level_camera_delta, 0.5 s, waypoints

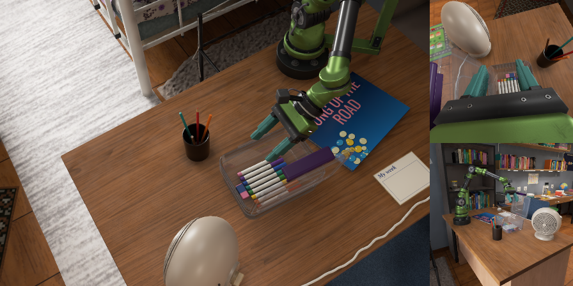R 93 913 548, -66 68 -33, -47 -3 88, 56. Camera 1172, -2 85 52, 100 2 0

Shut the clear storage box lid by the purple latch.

R554374466507501505500
